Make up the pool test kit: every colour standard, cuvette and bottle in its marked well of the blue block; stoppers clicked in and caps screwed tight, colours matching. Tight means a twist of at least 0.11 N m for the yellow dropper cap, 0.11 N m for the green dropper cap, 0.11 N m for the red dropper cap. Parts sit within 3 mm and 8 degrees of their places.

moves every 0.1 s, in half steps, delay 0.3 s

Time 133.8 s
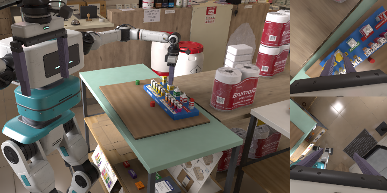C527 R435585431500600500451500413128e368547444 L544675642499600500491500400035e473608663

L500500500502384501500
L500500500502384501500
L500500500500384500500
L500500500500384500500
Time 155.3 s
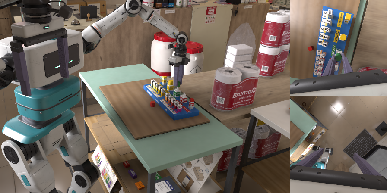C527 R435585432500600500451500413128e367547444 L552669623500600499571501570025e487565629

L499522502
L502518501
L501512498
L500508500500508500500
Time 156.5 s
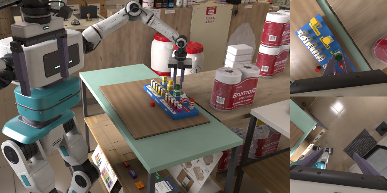C527 R435585431500600500451500413128e367547444 L552674623500600500600500497025e487571635

L499504502498618499500
L499504502498618499500
L500504500500616500500
L500504500500616500500
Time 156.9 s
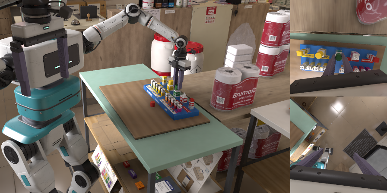C527 R435585431500600500451500413128e367547444 L552674623500600500550500414025e486575640

L500504500498618499500
L500504500498618499500
L500504500500618500500
L500504500500618500500e500522513
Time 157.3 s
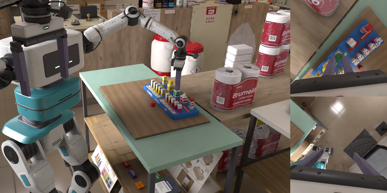C527 R435585431500600500451500413128e367547444 L552674623500600500465500406025e486579644

L500504500498618499500
L500504500497618501500
L500504500500618500500
L500504500500618500500
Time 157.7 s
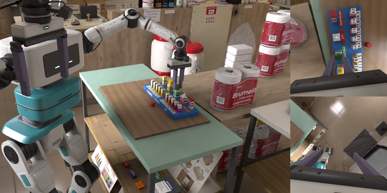C527 R435585431500600500451500413128e367547444 L552674623500600500405500469025e485583647

L500504500500618500500
L500504500500616500500
L500504500500616500500
L500504500500610500510e500514506
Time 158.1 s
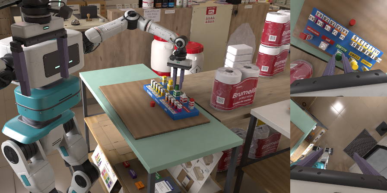C527 R435585431500600500451500413128e367547444 L552674623500600500417500555025e485585648

L500504500500568500509
L500504500500524500500
hold
hold
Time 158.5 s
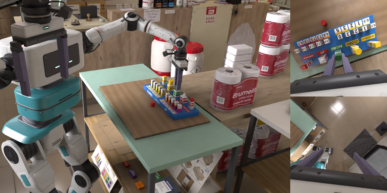C527 R435585431500600500451500413128e367547444 L552674623500600500483500599025e484587649

hold
hold
hold
hold
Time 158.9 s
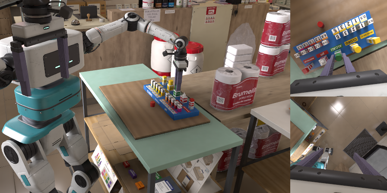C527 R435585431500600500451500413128e367547444 L552675623500600500488500599034e485588649

L500500500500454500500
L500498500499406502500
L502498501500392500500
L502500501500390500500
L500500500500390500500e501496498
L500500500500390500500
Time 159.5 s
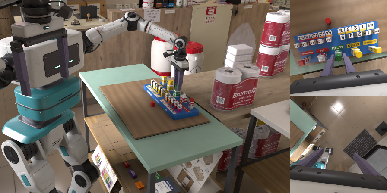C527 R435585431500600500451500413128e367547444 L552675623500600500454500589034e485587649

L497502501500390500500
L500500500500390500500
L500500500500392500500
L500500500500392500500
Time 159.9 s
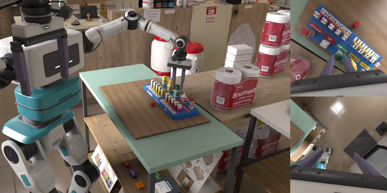C527 R435585431500600500451500413128e367547444 L552675623500600500403500525034e485585648

L500500500500390500500e499492496
L500498500500390500500
L500500500500390500500
L500500500500390500500
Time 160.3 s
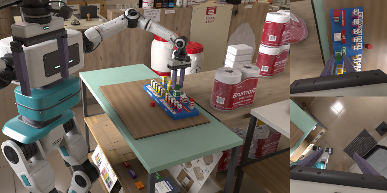C527 R435585431500600500451500413128e367547444 L552675623500600500417500444034e485582646

L500500500500390500500
L500500500500390500500
L501500498500392500500
L500500500502392501500
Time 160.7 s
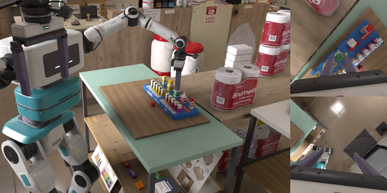C527 R435585431500600500451500413128e367547444 L552675623500600500476500403034e485579645

L500500500502390501500
L500500500500390500500
L500500500500390500500
L500500500500390500500e505486481
